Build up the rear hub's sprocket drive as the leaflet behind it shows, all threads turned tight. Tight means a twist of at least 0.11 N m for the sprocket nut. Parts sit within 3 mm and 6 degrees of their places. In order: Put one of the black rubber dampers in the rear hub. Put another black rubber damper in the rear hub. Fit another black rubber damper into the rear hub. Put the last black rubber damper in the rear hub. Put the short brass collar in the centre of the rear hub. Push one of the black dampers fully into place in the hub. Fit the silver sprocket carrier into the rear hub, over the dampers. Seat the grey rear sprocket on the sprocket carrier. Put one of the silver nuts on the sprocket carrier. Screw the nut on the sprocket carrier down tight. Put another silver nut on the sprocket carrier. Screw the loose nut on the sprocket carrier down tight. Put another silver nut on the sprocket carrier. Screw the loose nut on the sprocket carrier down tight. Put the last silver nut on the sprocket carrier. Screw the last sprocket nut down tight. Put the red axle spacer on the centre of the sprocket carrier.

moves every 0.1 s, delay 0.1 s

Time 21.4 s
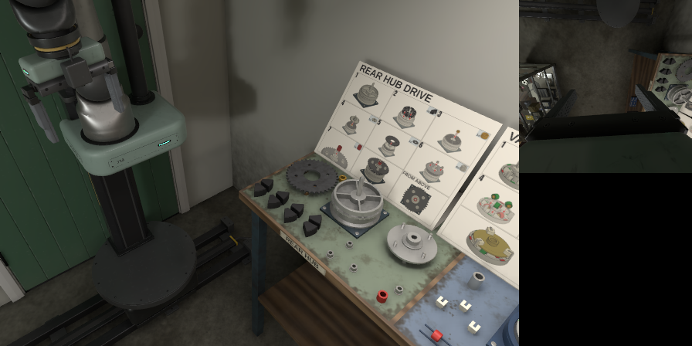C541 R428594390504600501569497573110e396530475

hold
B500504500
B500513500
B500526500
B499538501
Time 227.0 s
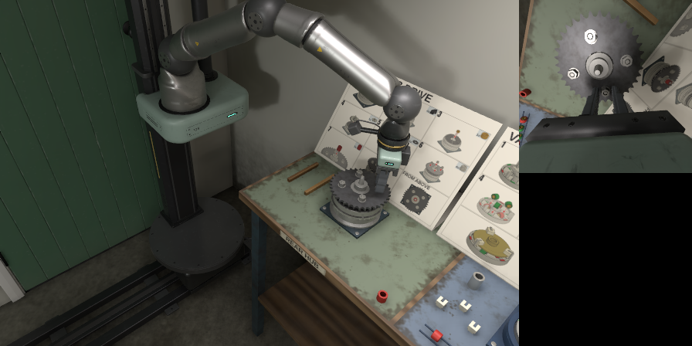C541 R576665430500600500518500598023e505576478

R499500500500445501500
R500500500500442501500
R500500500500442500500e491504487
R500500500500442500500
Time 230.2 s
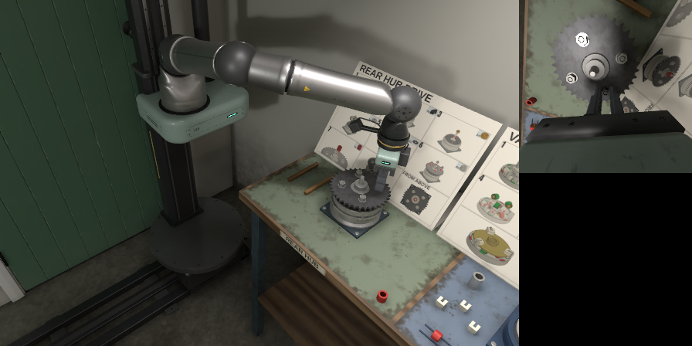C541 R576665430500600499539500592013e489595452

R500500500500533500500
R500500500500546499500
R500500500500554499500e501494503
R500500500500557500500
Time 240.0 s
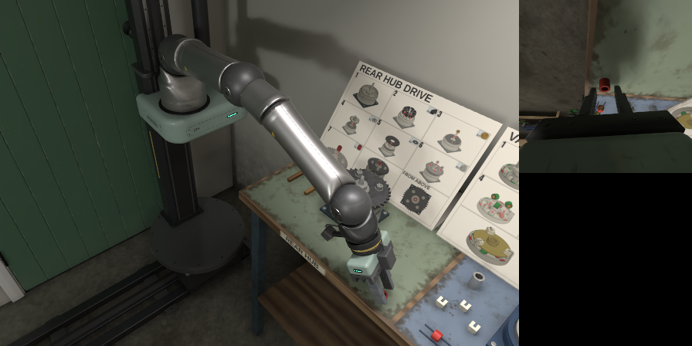C541 R569685366541587472556500583032e492607451

hold
R500500500500500500484
hold
hold
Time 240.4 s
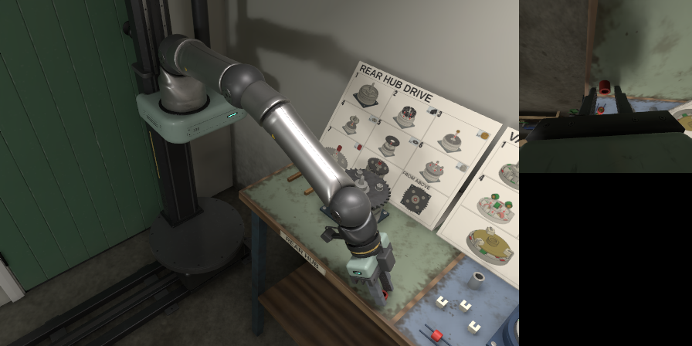C541 R569686366541587472556500583020e492608451

hold
R500499500
R500493500
R500485503
R499477516500498500500
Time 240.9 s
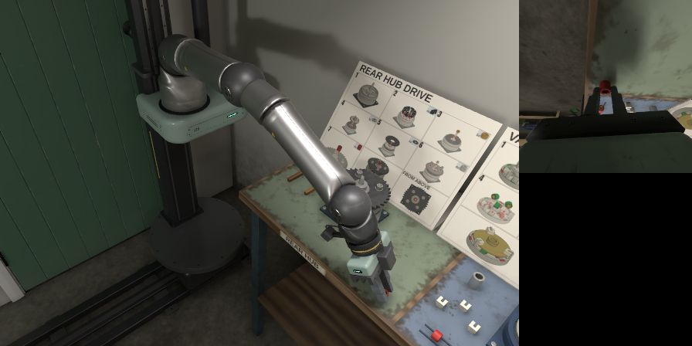C541 R569684366541587472556500583020e492607451

R498473531500496500500
R497472543501495500500
R498474550501495500500
R497475553500495500500
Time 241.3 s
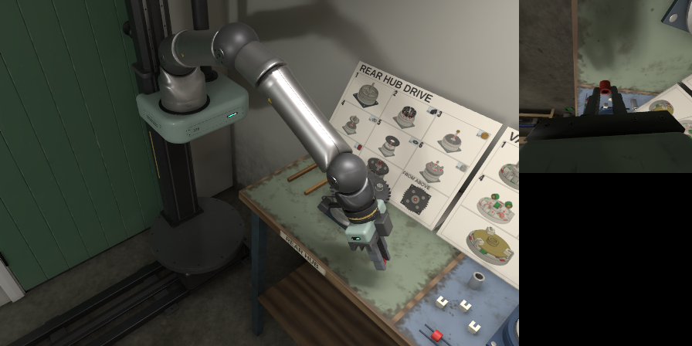C541 R569672381543586474551500586020e488586456

R497475553500494501500e487455524
R498476553501494501500
R498476552501495500500
R498475553500494500500
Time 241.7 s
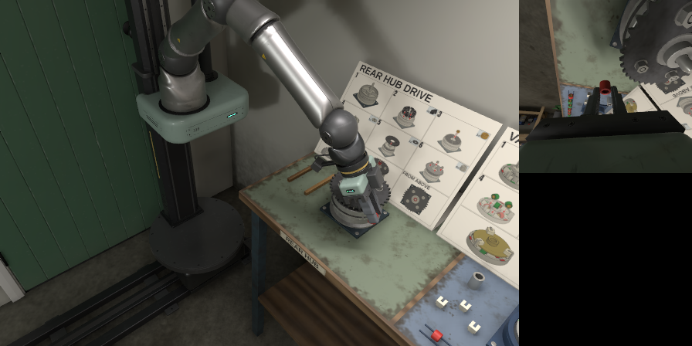C541 R567661405545586478543500590020e483565467

R497476552500494501500
R498479546501495501500
R499484537501496500500
R499495523
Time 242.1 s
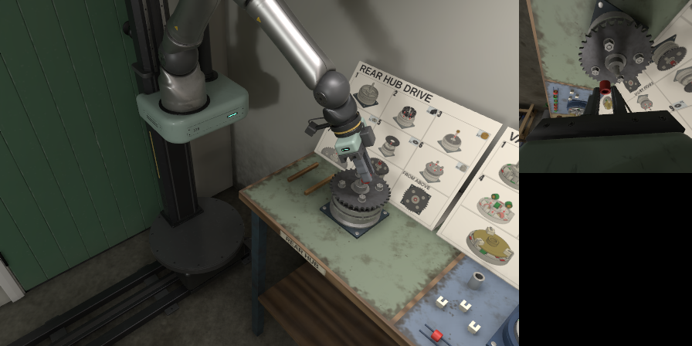C541 R566651426546587481536501593020e478551480

R500505511500499500500
R500506503
hold
hold
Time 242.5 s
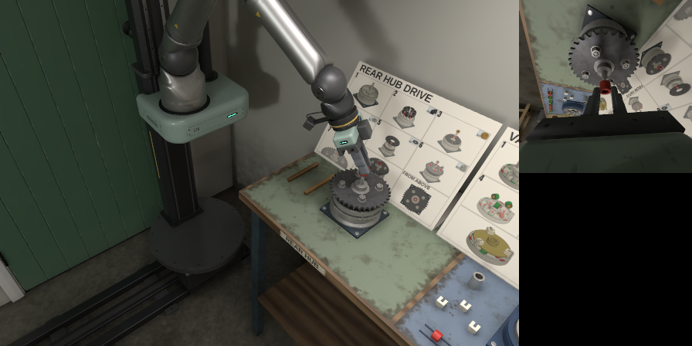C541 R566652431547587482535501594020e477549483

hold
R500503499
R500507499
R501509499
R500509500
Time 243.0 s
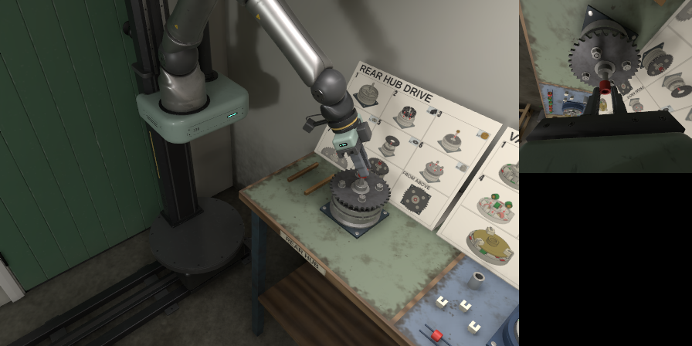C541 R566653431547586482535501594020e477549482

R500509500
R500509500
R500509500
R500508500
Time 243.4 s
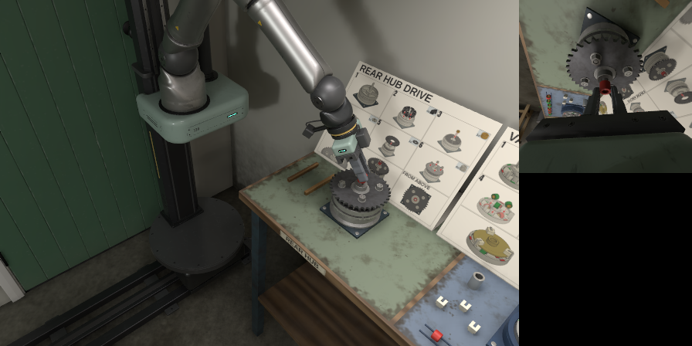C541 R566658431547587482535501594020e478551481

R500505499
hold
hold
R499501500500500500510
